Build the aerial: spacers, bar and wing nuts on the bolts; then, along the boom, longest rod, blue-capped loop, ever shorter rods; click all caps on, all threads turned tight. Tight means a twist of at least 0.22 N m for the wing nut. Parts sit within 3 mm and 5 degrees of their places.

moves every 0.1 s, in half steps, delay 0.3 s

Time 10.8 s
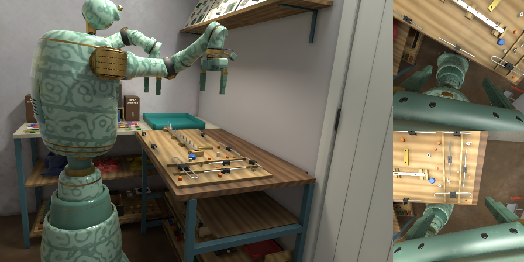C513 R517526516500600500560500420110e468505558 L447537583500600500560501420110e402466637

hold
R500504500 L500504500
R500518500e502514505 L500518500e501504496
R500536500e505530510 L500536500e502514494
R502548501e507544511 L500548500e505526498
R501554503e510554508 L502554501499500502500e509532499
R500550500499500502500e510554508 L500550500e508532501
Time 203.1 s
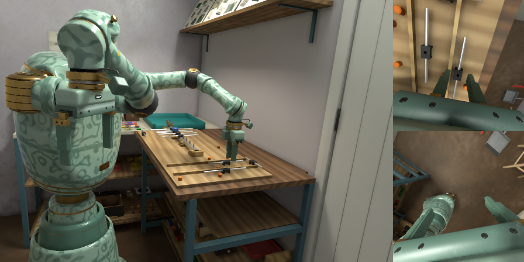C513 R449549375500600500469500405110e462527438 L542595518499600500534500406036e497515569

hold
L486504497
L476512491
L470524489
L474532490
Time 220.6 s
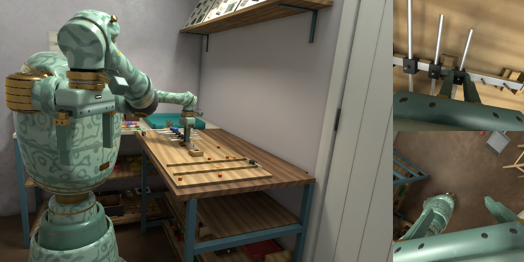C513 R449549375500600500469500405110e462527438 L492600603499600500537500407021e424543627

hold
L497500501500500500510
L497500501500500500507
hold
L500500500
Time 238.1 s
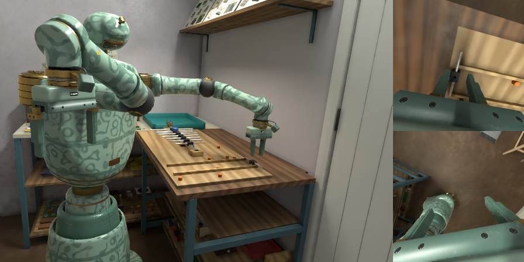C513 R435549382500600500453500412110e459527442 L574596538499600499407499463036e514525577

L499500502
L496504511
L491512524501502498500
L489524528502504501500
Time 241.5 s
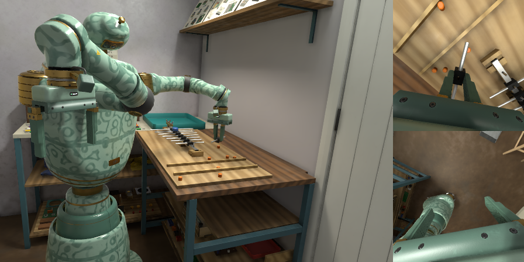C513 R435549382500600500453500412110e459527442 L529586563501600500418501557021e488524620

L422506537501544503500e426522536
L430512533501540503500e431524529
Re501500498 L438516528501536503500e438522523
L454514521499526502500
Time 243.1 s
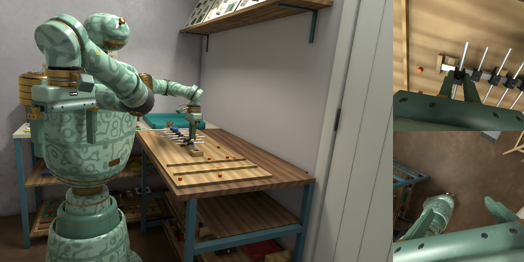C513 R435549382500600500453500412110e459527442 L499589577500600500463500593021e457532636

L506508502
L504508501
L503508503
L503508503
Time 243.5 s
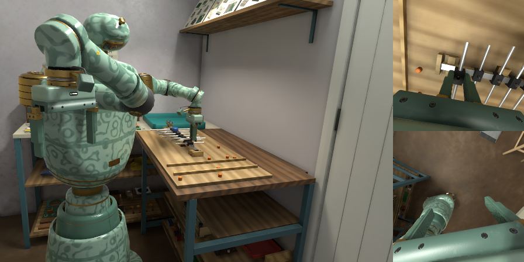C513 R435549382500600500453500412110e459527442 L500591577499600500464500593021e458532636

L504510501502500501500
L502510501
L500510500
L500510500
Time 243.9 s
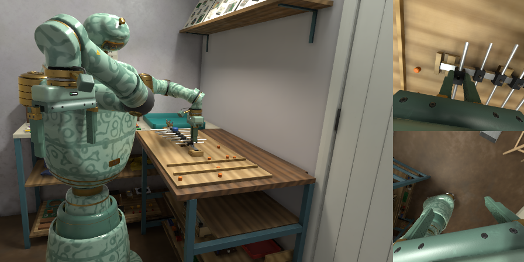C513 R435549382500600500453500412110e459527442 L501593578499600500463500593021e458532635

L498510499
L497510501
L499508502
L500508500
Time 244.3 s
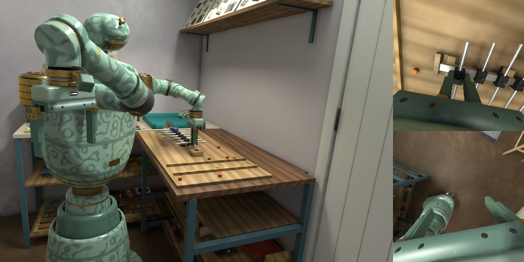C513 R435549382500600500453500412110e459527442 L502596577499600501463499593021e460532635

Re498500499 L498510499e498508499
L498510499
L500510500
L499510502
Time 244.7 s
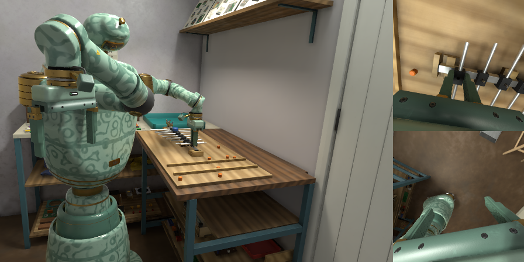C513 R435549382500600500453500412110e459527442 L502598578499600501463499593021e460532635

L500510500
hold
hold
hold
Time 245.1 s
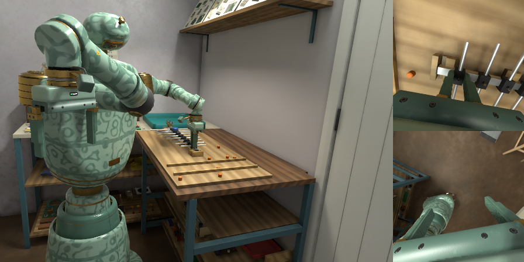C513 R435549382500600500453500412110e459528442 L502600578499600501463499593021e460533635

L500498500
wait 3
L500500500500500500510
L500500500500500500507
hold
L498486499
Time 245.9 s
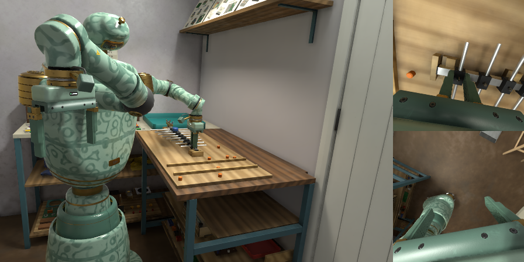C513 R435549382500600500453500412110e459527442 L502601577499600501463499593021e460533635

L499468497500500500509
L503456482
L509450459500502500500
L519458432
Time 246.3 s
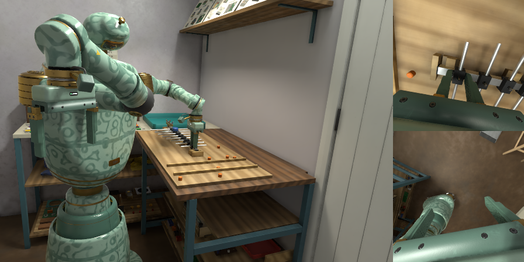C513 R435549382500600500453500412110e459527442 L502600577499600501463499593028e460533635

L526474414498502499500
L528484404498504499500
L527484401
L527484401500502500500e596466421
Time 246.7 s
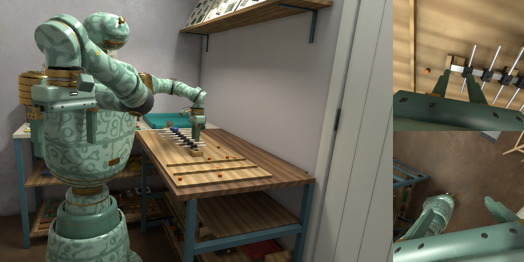C513 R435549382500600500453500412110e459527442 L504590569499600501464499593037e470529632

L527484401498502499500
L529484402498504499500
L529488402
L529498402498502499500
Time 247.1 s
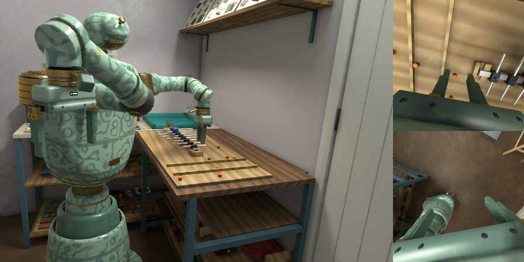C513 R435549382500600500453500412110e459527442 L510587548499600501466499594037e492523617

L529510402498504499493
L527522407
L524534415498502499500
L520538431498502499500
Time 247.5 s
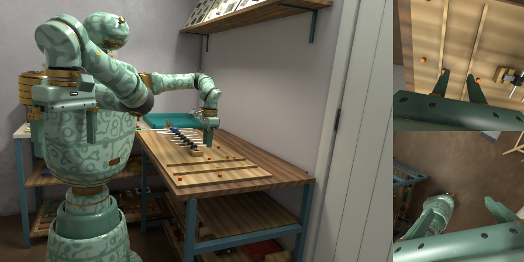C513 R435549382500600500453500412110e459528442 L517585527499600501468499595037e507518597

L517538444
L513532460497502497500
L511526472e505510470
L508516486
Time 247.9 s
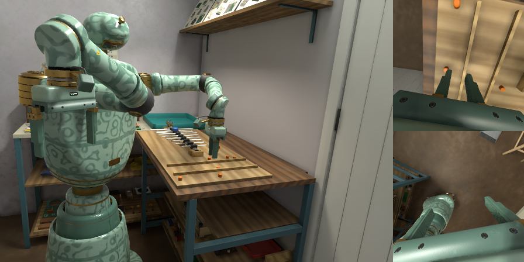C513 R435549382500600500453500412110e459528442 L522590510499600501470499595030e514520578

hold
hold
L499498502500500500500
hold
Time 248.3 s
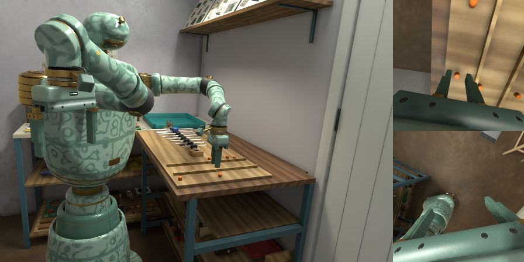C513 R435549382500600500453500412110e459527442 L524597502500600500471500596030e515523571

hold
L509506505
L520516510
L524528511
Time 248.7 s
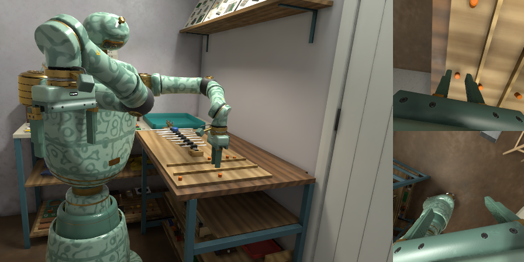C513 R435549382500600500453500412110e459527442 L525597502500600500471500596030e515523571

L521538508502500501500
L513536505
L504528501500500500500
L499518502
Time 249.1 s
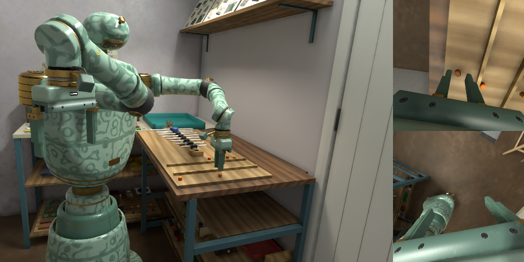C513 R435549382500600500453500412110e459527442 L529601504500600501471499596030e515525572

L499512502
L500506500
L498504499
hold
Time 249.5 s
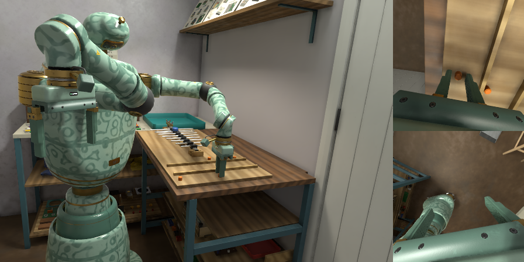C513 R435549382500600500453500412110e459527442 L530607504499600501471499596030e515529571

hold
L500500500500500500470
hold
hold
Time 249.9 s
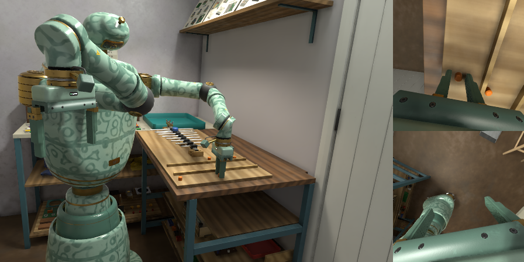C513 R435549382500600500453500412110e459527442 L530608504500600501471499596030e515530570

L497498501
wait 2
L500482500
L499462504
L493446519
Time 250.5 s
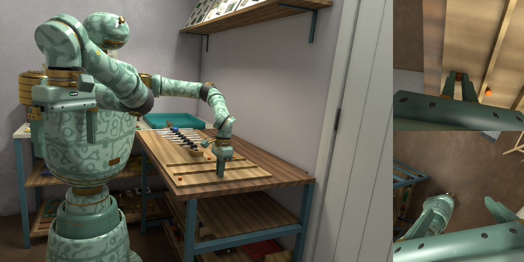C513 R435549382500600500453500412110e459527442 L530608504499600501471499596015e515530570

L486440537500498500500
L475450561500496500500
L467464582
L463474591500498500500
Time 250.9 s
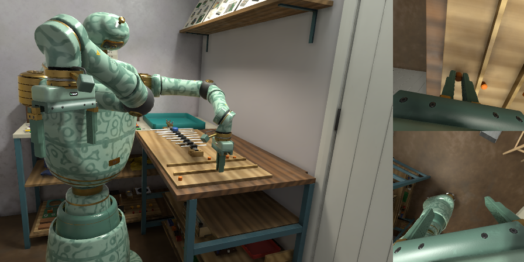C513 R435549382500600500453500412110e459527442 L530603505500600501471499596015e515526573

L462478595502496501500
L462478595
L462478595501498503500
L462480595501496503500
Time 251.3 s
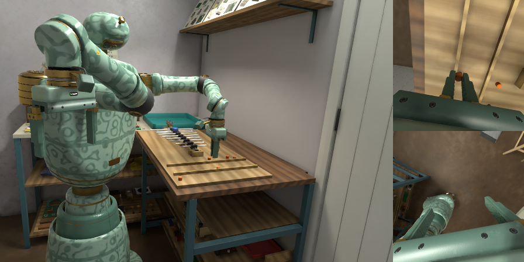C513 R435549382500600500453500412110e459527442 L524593519501600500469500595015e510522591

L462480595502496501500
L462486595
L461492597502498501500
L463498593502496501500
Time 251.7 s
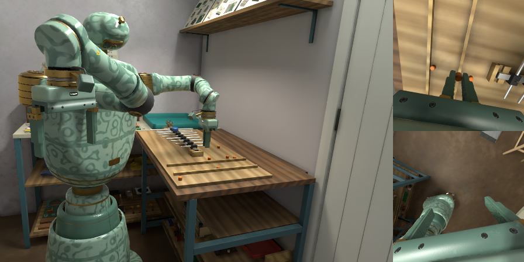C513 R435549382500600500453500412110e459527442 L516588539500600500467500594015e497522611

L465506587e400530556
L469512576502498501500e409530542
L475514561e425526529
L480514546502498501500
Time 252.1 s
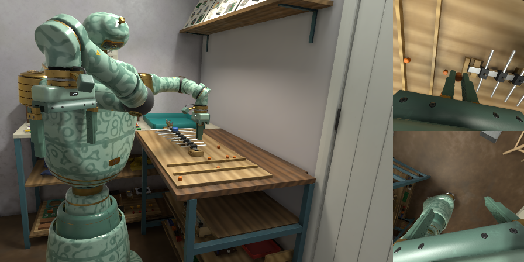C513 R435549382500600500453500412110e459527442 L507586561501600500464501593015e477527628

L487512534
L494506517
L498500506500500500500
hold
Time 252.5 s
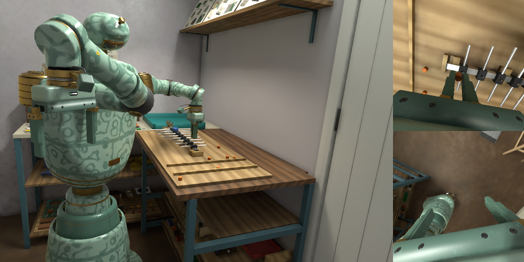C513 R435549382500600500453500412110e459527442 L501589575500600500463500593015e460532635

hold
L498500499
L500504500
L502508501
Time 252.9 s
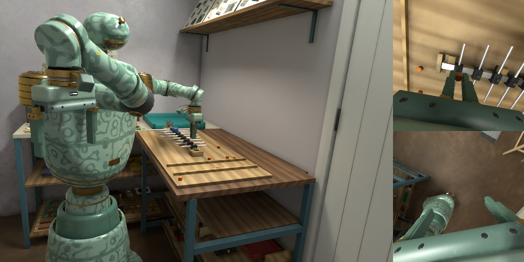C513 R435549382500600500453500412110e459527442 L500589577500600500463500593015e458533636

L504510501
L504510501
L503508503499500502500
L501508503
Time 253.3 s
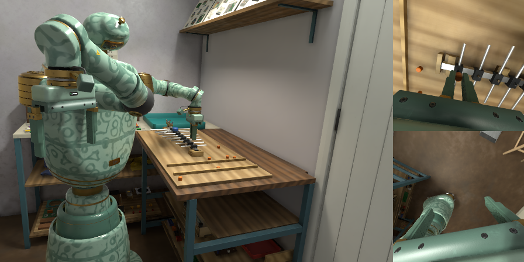C513 R435549382500600500453500412110e459527442 L501591577500600500463500593015e458533635

L502510501
L502510501
L500510500
L498510499
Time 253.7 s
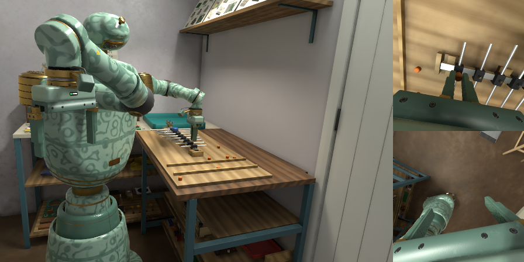C513 R435549382500600500453500412110e459527442 L501593577499600500463500593015e458533635

L498510499
L499508502
L499508502
L498510499
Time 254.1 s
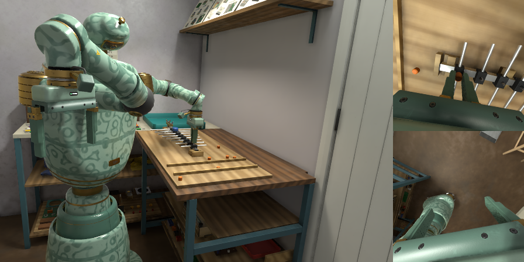C513 R435549382500600500453500412110e459527442 L501595577499600500463500593015e459533635

L500510500
L500512500
L500514500
L500500500
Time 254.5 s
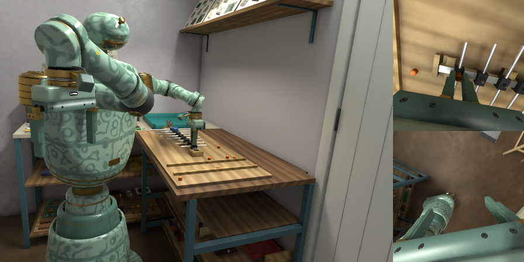C513 R435549382500600500453500412110e459527442 L501597577499600500463500593015e459533635

hold
hold
hold
hold
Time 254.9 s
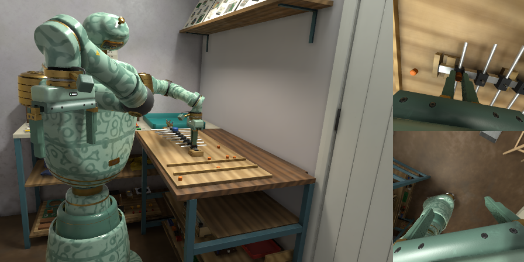C513 R435549382500600500453500412110e459528442 L501597577499600500463500593015e459533635

hold
L498500499500500500510
hold
hold
L499484497
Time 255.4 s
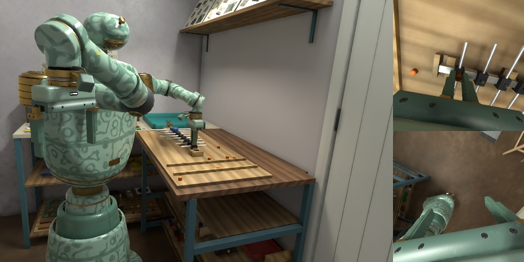C513 R435549382500600500453500412110e459527442 L502597577499600500463500593015e459533635

L498464493500500500505
L499458468
L500462434500502500500
L499472406500504500500
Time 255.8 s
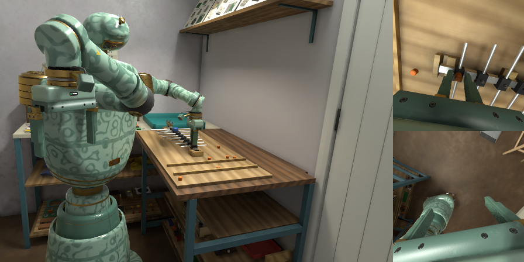C513 R435549382500600500453500412110e459527442 L501597577499600500463500593025e459532635

L498482392
L494486386499502502500
L490488385497504501500e611466411
L485488387
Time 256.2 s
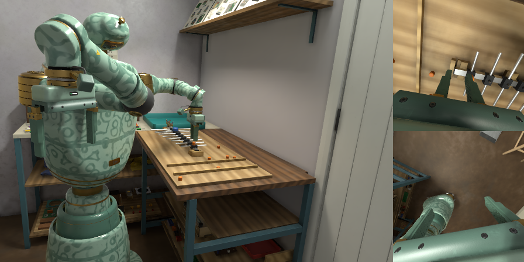C513 R435549382500600500453500412110e459528442 L502588564500600500464500593030e473528630

L482486389498502499500
L478488389498504499500
L474490389
L468496392497502501500
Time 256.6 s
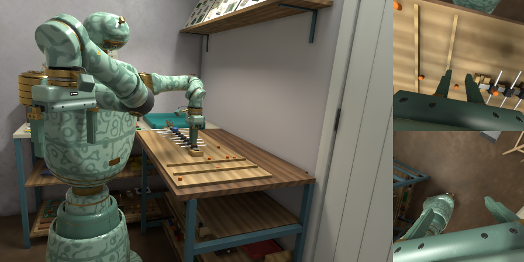C513 R435549382500600500453500412110e459527442 L500586540499600500466499594030e497521611

L464504392497502501500
L462520398498504499500
L462534404
L465542418497502501500
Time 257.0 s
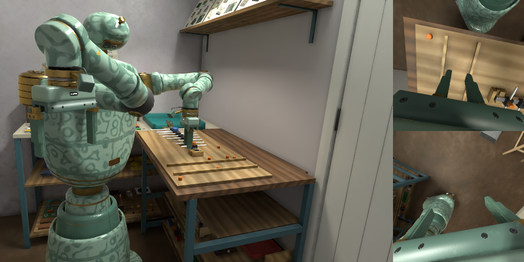C513 R435549382500600500453500412110e459528442 L495584516500600501468499595030e512516585

L473544436
L481536454
L487528467498502499500
L492516482
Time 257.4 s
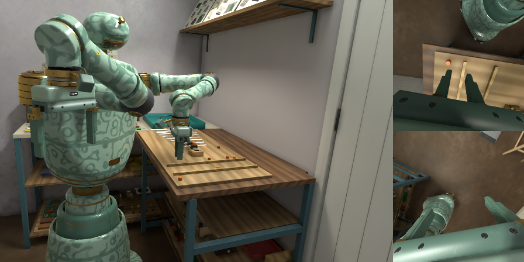C513 R435549382500600500453500412110e459528442 L487590496500600501470499595030e516519559

L498506493498500499500
L500500500
hold
hold
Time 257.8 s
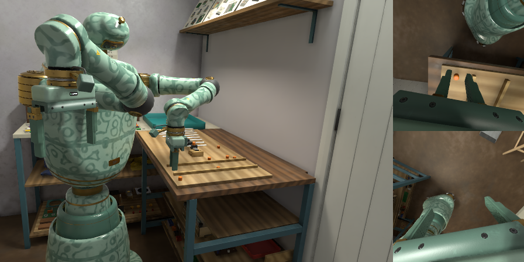C513 R435549382500600500453500412110e459527442 L484597489500600501471499596030e516523550

L511506504
L524516509
L530528511
L528536511503500499500
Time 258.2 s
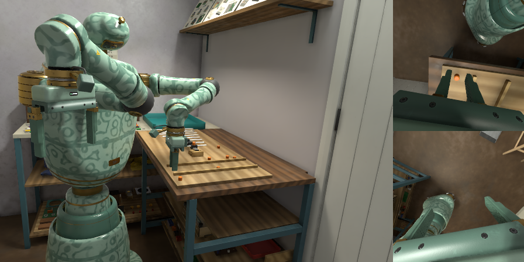C513 R435549382500600500453500412110e459527442 L484597488500600500471500596030e516523550

L516534508
L506528502
L500520500498500499500
L499512502
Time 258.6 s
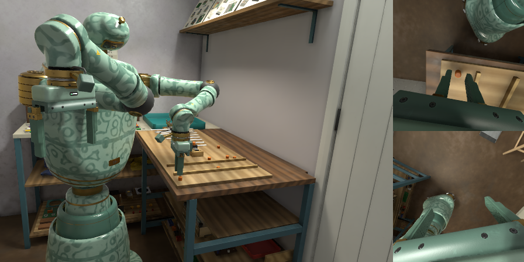C513 R435549382500600500453500412110e459527442 L489603490500600501471499596030e516527554

L499508502
hold
L500502500
L500500500500500500470
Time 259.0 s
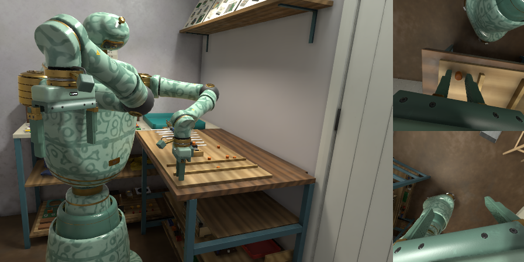C513 R435549382500600500453500412110e459527442 L490607491500600501471499596030e516531554

hold
hold
hold
hold
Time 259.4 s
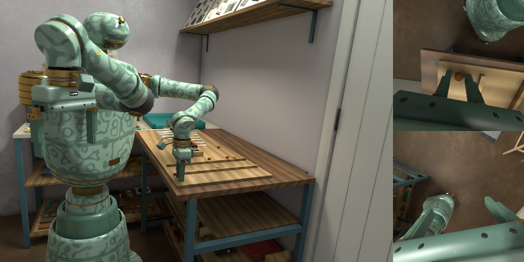C513 R435549382500600500453500412110e459527442 L490608491500600501471499596025e516531554

hold
L499480502
L502458507
L510442525
L522438549500498500500
L533450577
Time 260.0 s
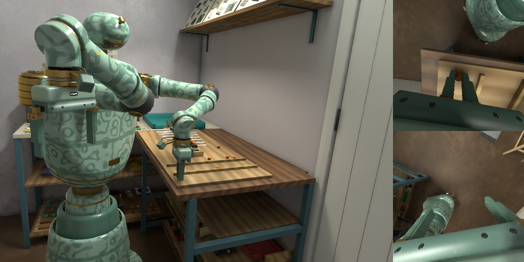C513 R435549382500600500453500412110e459527442 L490607491500600500471500596015e516530555

L540468597502498501500
L542476608502496501500
L537478610
L531478610503498499500
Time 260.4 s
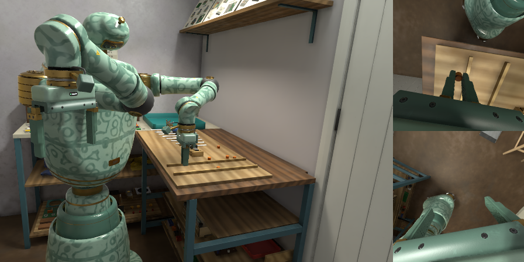C513 R435549382500600500453500412110e459527442 L494596498500600500470500595015e516522568

L525478610503498499500
L518478610503496499500
L511478611
L502478612502498501500
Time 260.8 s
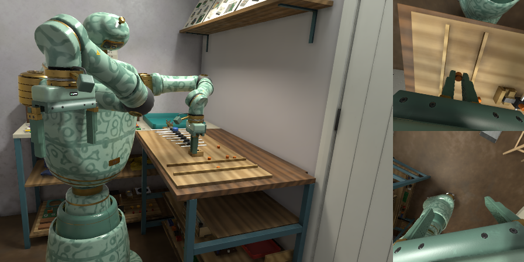C513 R435549382500600500453500412110e459527442 L503590524500600500468500595015e508521595

L494480611502498501500
L487484613502496501500
L480492614e377536571
L475504612502498501500e372540556
